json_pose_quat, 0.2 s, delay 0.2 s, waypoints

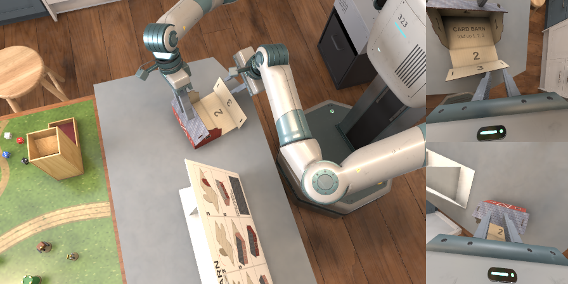R 687 -189 949, -2 40 -92, 8 -91 -40, 34. L 512 -230 920, 22 -37 -90, 2 -92 38, 33. Base. Camera 819 293 1937, -15 -34 -93, -90 43 -1
{"right": {"position": [0.687, -0.189, 0.949], "rotation": [0.205, -0.978, -0.044, 0.004], "gripper": 0.034}, "left": {"position": [0.512, -0.230, 0.920], "rotation": [0.192, 0.975, 0.032, 0.107], "gripper": 0.033}, "base": [0.000, 0.000, 0.000]}

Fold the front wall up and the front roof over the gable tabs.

{"right": {"position": [0.685, -0.189, 0.945], "rotation": [0.206, -0.977, -0.044, 0.001]}, "left": {"position": [0.592, -0.224, 0.960], "rotation": [0.208, 0.956, 0.056, 0.199], "gripper": 0.034}}
